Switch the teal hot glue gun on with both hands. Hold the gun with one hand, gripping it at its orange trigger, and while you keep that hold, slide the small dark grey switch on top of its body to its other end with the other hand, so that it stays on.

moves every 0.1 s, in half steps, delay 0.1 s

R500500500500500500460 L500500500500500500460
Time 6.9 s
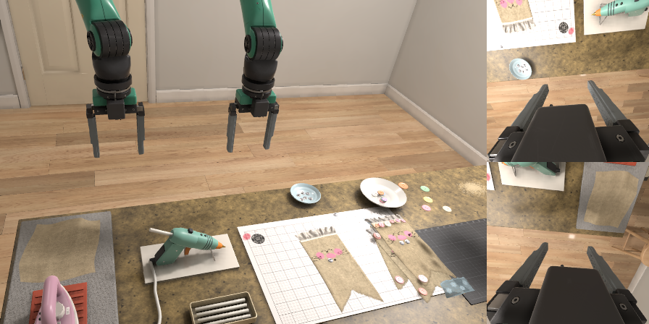C535 R448629433500600500405500470080e423524468 L519628450500600500405500470080e507521489

R509496493497496497460 L499500491497500497460
R522492480493488489460 L497498480493502491460
R538484467487480483460 L496496464487502483460
R545478459481474476460 L491492454482504479466
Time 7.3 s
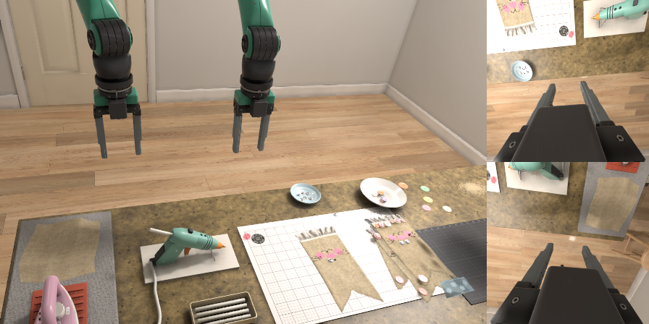C535 R451627430505600497407504464044e422525469 L518628447505600496404503471036e504523490

R551468455477472475460 L487488448477504477500
R551462455475470476470 L483482447474504478500
R551456455474470478500 L479478448473504480500
R548454456472470477500 L477472447472504483500
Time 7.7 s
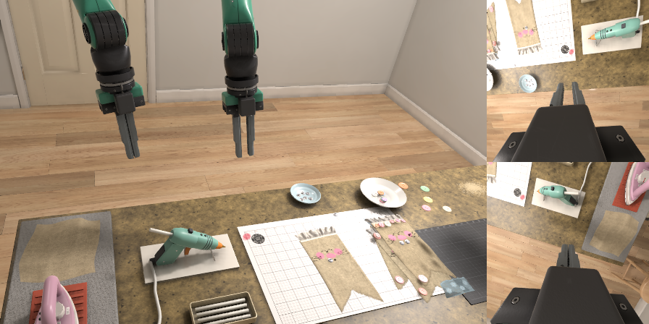C535 R460621422521597485416510447000e418528474 L516625438518597482405512472016e498527495

R543448458471470479500 L472466447469504485500
R540444461469472480500 L469462450469502486500
R537438462468472482500 L464456453468504488500
R536434466466472481500 L461454456467504490500
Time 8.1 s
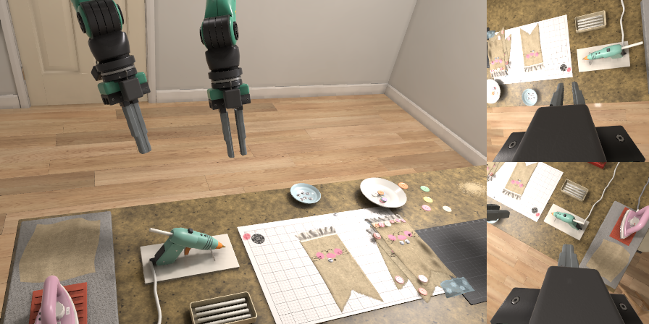C535 R467611415536589473428509431000e414531478 L510619428526590464406515471016e493530502

R533428467466472483500 L458450459467506492500
R529426472465474485500 L456448463466504494500
R527422474464476487500 L453442466467506497500
R523418477462478486500 L452440470467506498500
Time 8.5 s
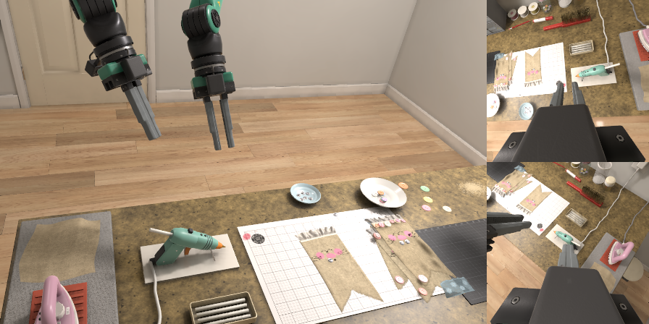C535 R473598410550578462441499419000e411533482 L502609422528579446405513471016e490533509

R520416480462478488500 L448436473468506499500
R517412483460478487500 L447434476468506501500
R516410487459478489500 L445432482467506503500
R512408491458480491500 L445430486466508505500
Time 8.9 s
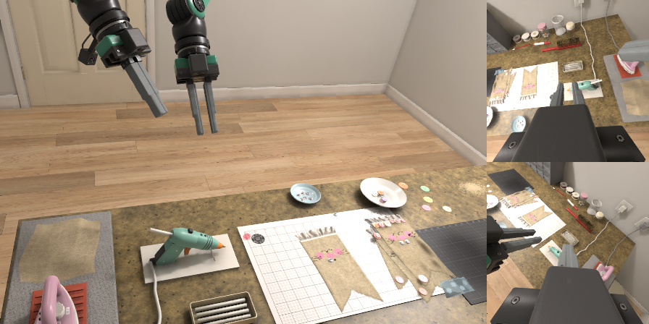C535 R476582407561564453452482414000e407535487 L493597417525567431404508472016e489535516

R509412493462484493500 L448434490471508504500
R506424496468488495500 L456442492475508504500
R503448499478492496500 L470460495482506504500
L485480499
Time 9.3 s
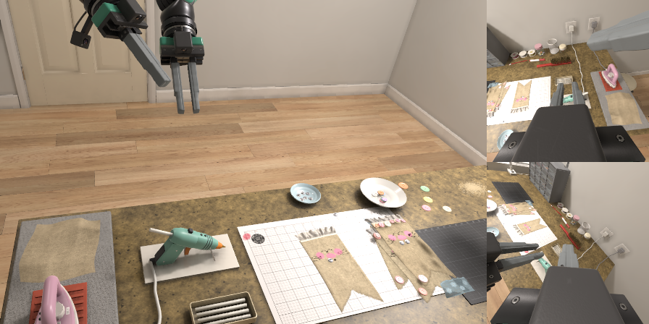C535 R477569406567552446458466416000e405536491 L485587416520556420403501476016e490536522

R500490500
hold
hold
hold
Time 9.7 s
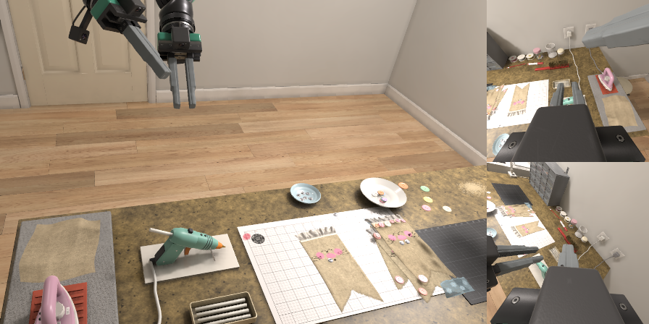C535 R477567406567550446459465416000e404536491 L484586416520555419403500476016e490536522

R500504500 L500502500
R500510500e500508500 L500508500e500508500
R500518500e500518500 L500518500e500518500
R500528500e500530500 L500528500e500530500
R500538500e500540500 L500538500e500540500
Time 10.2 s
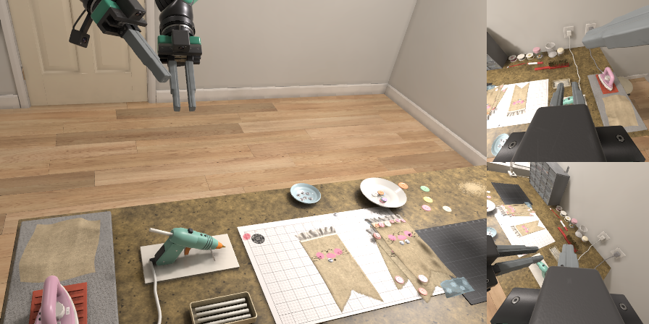C535 R477570406567550446459465416000e404538491 L484589416520555419403500476016e490538522

R500548500e500546500 L500548500e500546500
R500556500e500550500 L500556500e499550497
R500562500e500550500 L500562500e499550496
R500558500e500550500 L500558500e499550497
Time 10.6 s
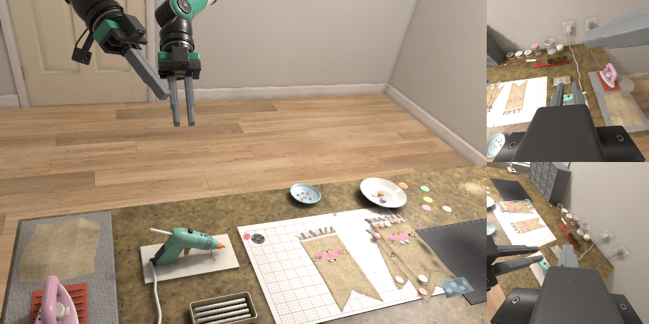C535 R477580406567550446458465416000e404547491 L484598416520555419403500476016e490547522

R500552500e500550500 L500552500e500550500
R500548500e500550500 L500548500e500550500
R500550500e500550500 L500550500e500550500
R500550500e500550500 L500552500e500550500
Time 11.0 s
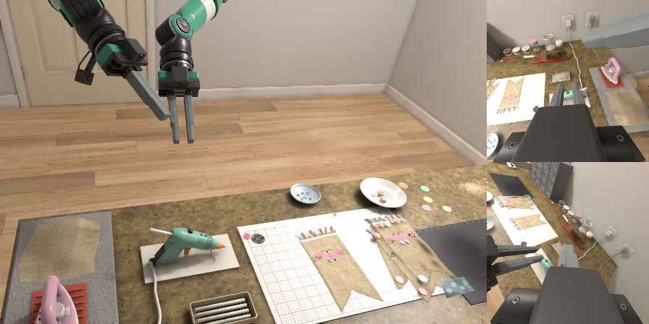C535 R477589406567550446458465416000e404556491 L484608416520555419403500476016e490556522

R500550500e500550500 L500548500e500550500
R500550500e500550500 L500550500e500550500
R500548500e500550500 L500548500e500550500
R500552500e500550500 L500552500e500550500
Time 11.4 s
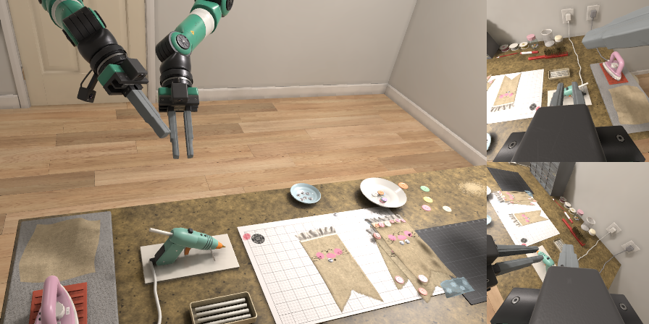C535 R477598406567550446458465416000e404565491 L484617416520555419403500476016e490565522

R500550500e500550500 L500550500e500550500
R500550500e500550500 L500550500e500550500
R500550500e500550500 L500550500e500550500
R500548500e500550500 L500548500e500550500
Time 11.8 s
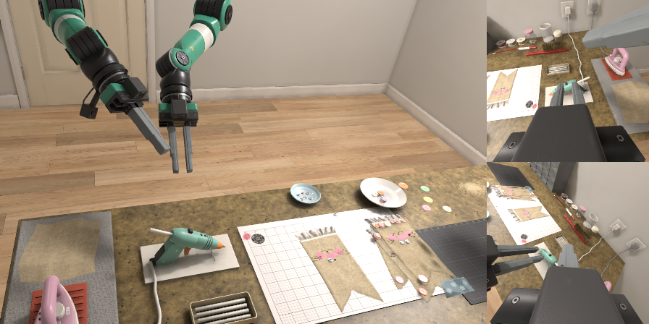C535 R477607406567550446458465416000e404573491 L484626416520555419403500476016e490574522

R500550500e500550500 L500550500e500550500
R500548500e500550500 L500548500e500550500
R500550500e500550500 L500550500e500550500
R500550500e500550500 L500550500e500550500
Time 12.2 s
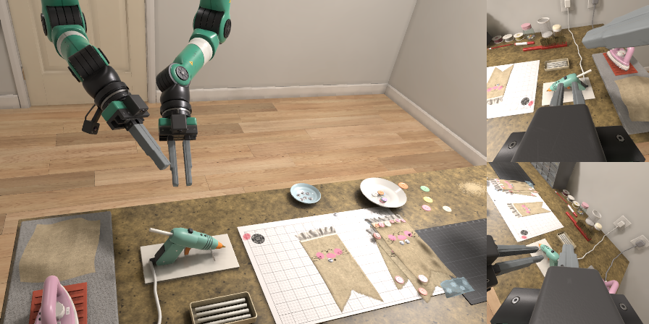C535 R477616406567550446458465416000e404582491 L484635416520555419403500476016e490583522

R500550500e500550500 L500550500e500550500
R500548500e500550500 L500548500e500550500
R500548500e500550500 L500548500e500550500
R500550500e500550500 L499550502e500550500
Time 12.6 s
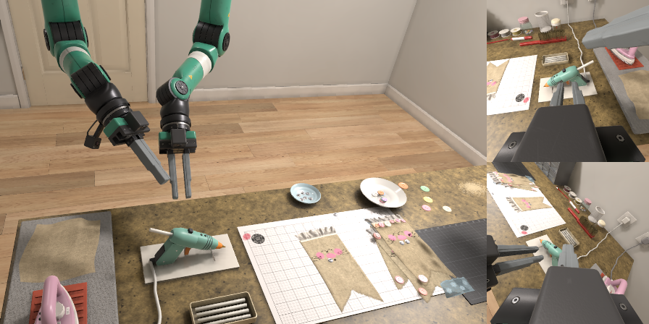C535 R477625406567550446458465416000e404591491 L484643416520555419403500476016e490592522

R500550500e500550500 L499552502e500550500
R500550500e500550500 L500550500e500550500
R500548500e500550500 L500548500e500550500
R500542500e500550500 L500542500e500550500
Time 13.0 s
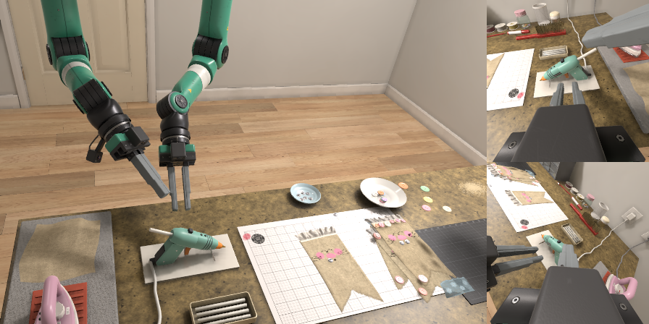C535 R477634406567550446458465416000e404600491 L484652416520555419403500476016e490600522

R500534500e500548500 L500534500e501548503
R500524500e500534500 L500524500e501536503
R500514500e500518500 L500514500e500520500
hold
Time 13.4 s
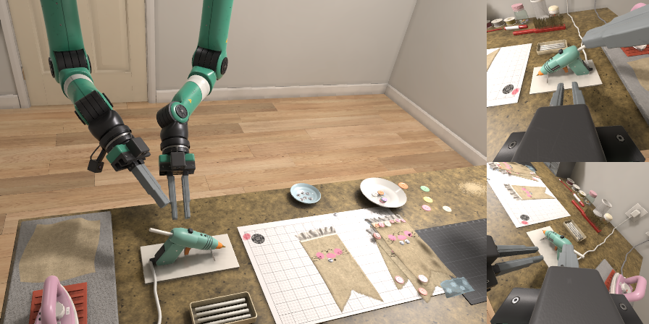C535 R477639406567550446459465416000e404607491 L484657416520555419403500476016e490607522

hold
hold
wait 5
R503502499500498500500 L508522479496498499500
R508504496501498503500 L513540460492498497500
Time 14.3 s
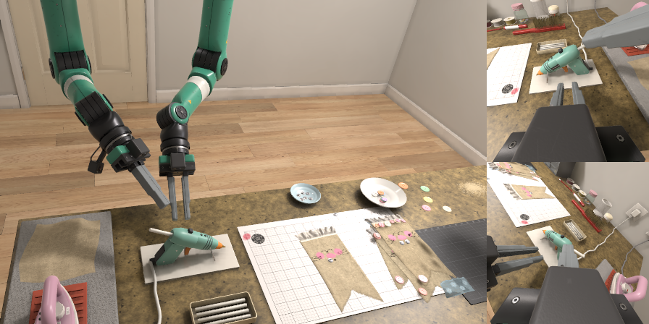C535 R477639406567550446459465416000e404607491 L484657416520555419403500476016e489607521

R514504492502498505500 L515550446491500497500
R519506490504498506500 L513540447492500497500
R523508489506496507500 L512528455
R526512488507496509500 L512516462
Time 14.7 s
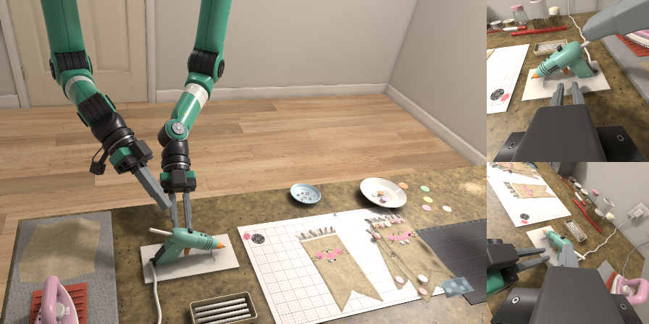C535 R480640405567553447461465415000e407606488 L487665407521550416403500476016e487604509

R528510487507496509500 L510508467
R528510489507496509500 L510502472
R525510490507496509500 L506502477
R521508489505496508500 L506500483
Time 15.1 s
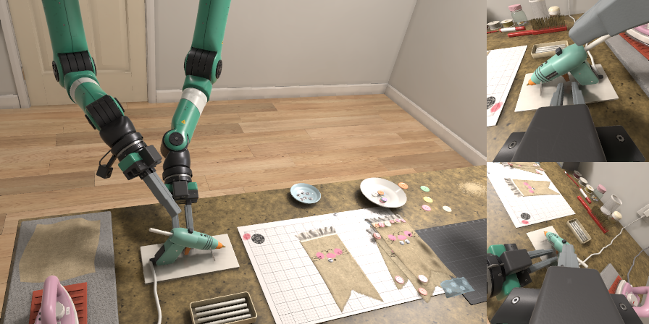C535 R484641402565559452465467412000e411604482 L489666401521550416403500475016e486601502

R518506492504496506500 L504500489
R513504494502498505500 L502500494
hold
hold
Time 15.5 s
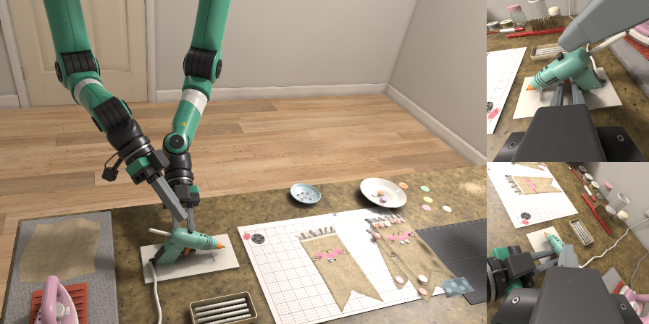C535 R487643401563562454468468411000e414602479 L489666399522550416403500475016e486600500

hold
L501500498500502500484
hold
hold
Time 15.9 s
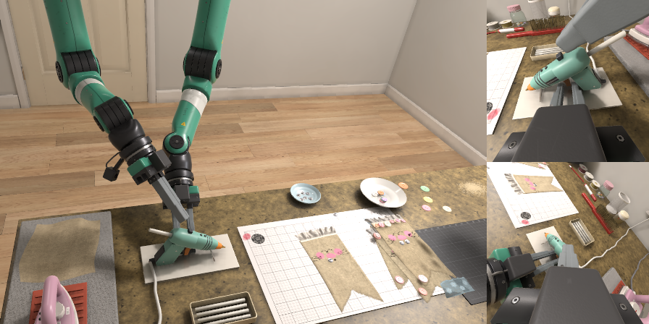C535 R488643401563563454468468411000e414602479 L489666399521550416403500476011e486600500

L500500500
hold
hold
R504510495504500501500
R509518493507500505500
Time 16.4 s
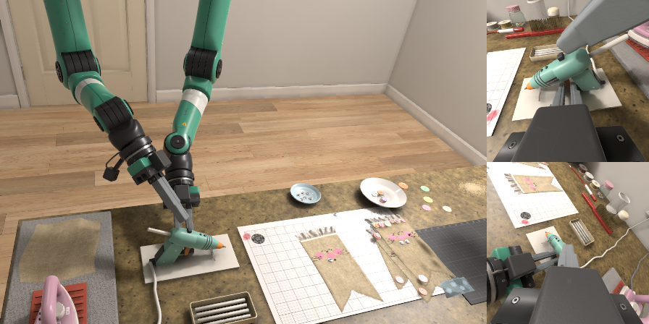C535 R488643401563563454468468411000e414602479 L489666399520550416403500476010e486601500

R514520492506498507500
R514516497504498506500
R513512500
R512510502
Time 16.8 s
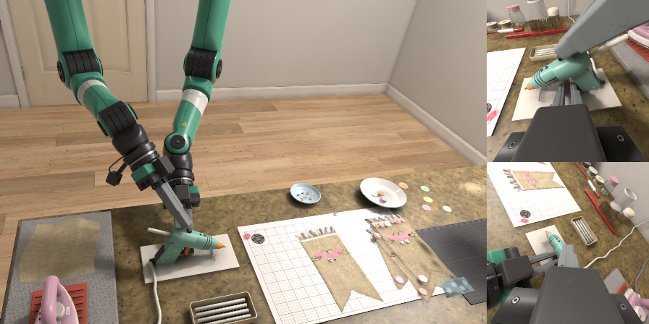C535 R490646400561566457469470410000e417600475 L489666399520550416403500476010e486601500

R513508505
R511508504502500501500
R508504503
R502498501
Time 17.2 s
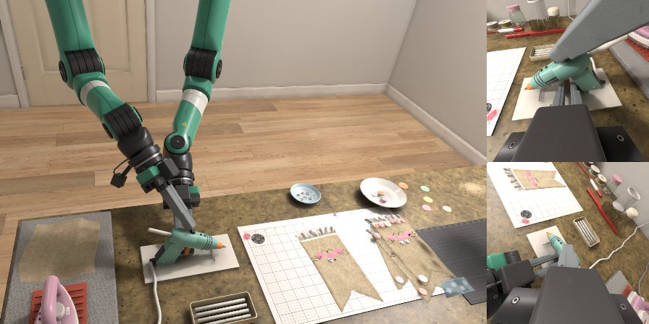C535 R492647400561567457469470410000e418600475 L489666399520550416403500476010e486601500

R497488503497502497500
R486478508494504493500
R467468515491508488500
R447464523488510485500
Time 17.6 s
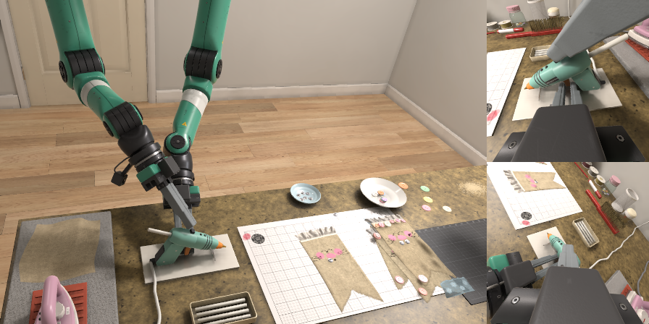C535 R491645401562565455467469411000e415602478 L489666399520550416403500476010e486601500

R431466526487508483500
R427472524487506483500
R446482514490504488500
hold
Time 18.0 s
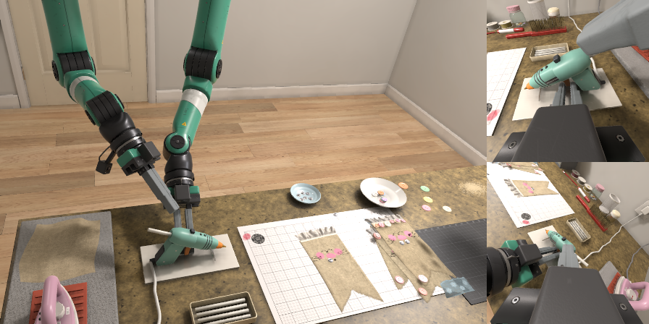C535 R479639405565555448460467415000e405607490 L489666399521550416403500476010e486601500

hold
hold
hold
L499502502501500498510
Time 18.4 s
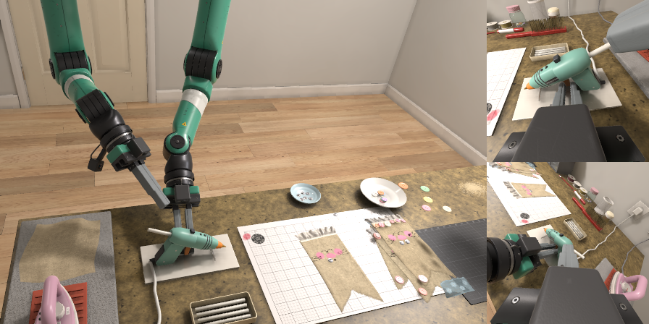C535 R477639406566553446459466416000e405607491 L489666399521550416403500476010e486601500

L500502500501500498506
hold
hold
R498500499 L500500500
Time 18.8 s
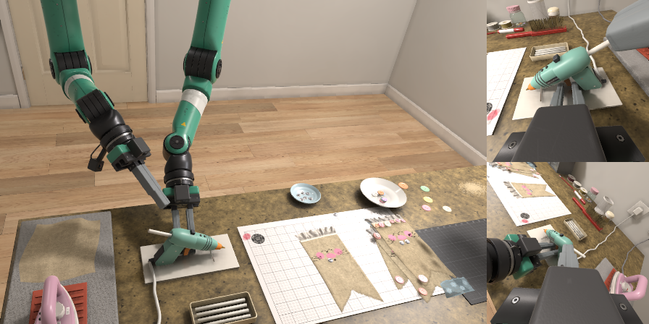C535 R477639406566553446459466416000e405607491 L489666399521550416403501476016e486600500

R492500505498502499500 L497500508
R483498513496506499500 L495500515
R473498522495510496500 L491498524
R468498524495510496500 L490496535
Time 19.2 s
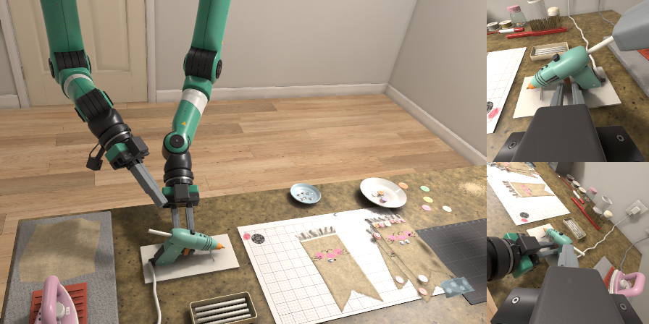C535 R475638407565551444456465417000e403607494 L488666401521550416403501476016e486602503

R465498526494512498500 L487484548
R465496526494512498540 L483472558502500501540
R470498523494510498540 L480460567506502502540
R477498517494508498540 L478456571509506503540
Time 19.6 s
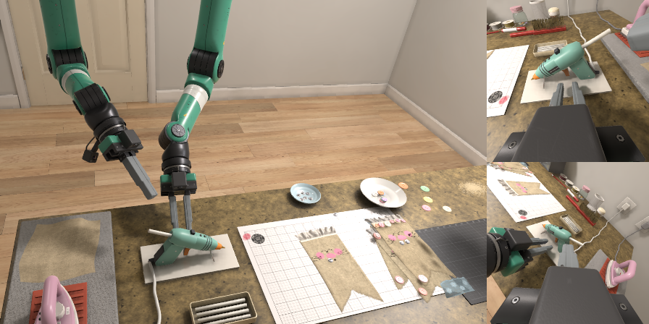C535 R468638412561548438450463422006e398608502 L486662411521551417403500476031e488606516

R486498510496504499540 L482456568512508502540
R491500507498504499540 L488460557512508502534
R496500505498502499540 L493474536
R497500501500502500531
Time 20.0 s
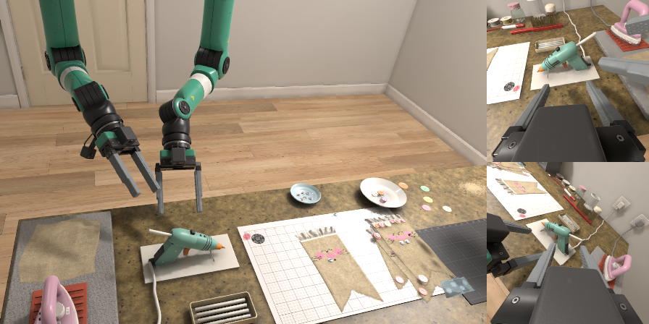C535 R466638414560547435448462424064e396608505 L483655421516557419402500481080e492608528

R501500498500500500500 L501498503
hold
hold
hold
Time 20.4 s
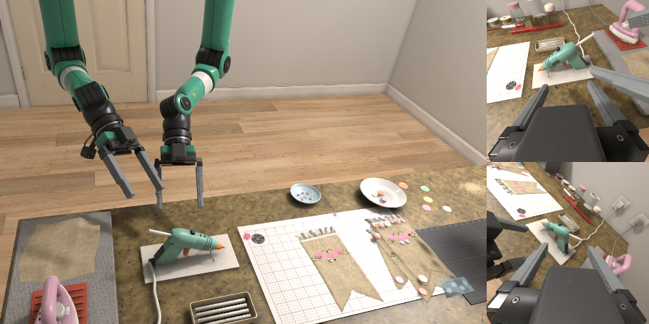C535 R466638414560547435448462424080e396608505 L483655422516557420402500481080e492608528

hold
hold
hold
hold
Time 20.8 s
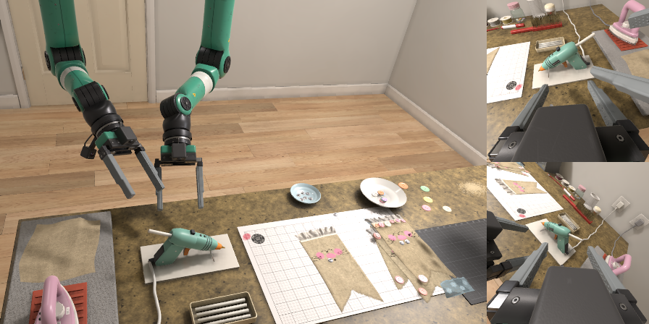C535 R466638413560547435448462424080e396608505 L483655422516557419402500481080e492608528

hold
hold
hold
hold
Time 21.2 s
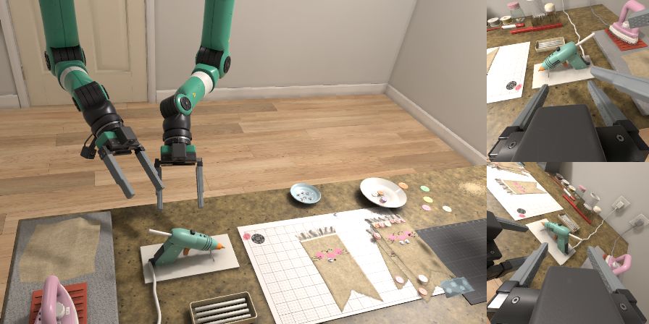C535 R466638413560547435448462424080e396608505 L483655422516557419402500481080e492608528

done
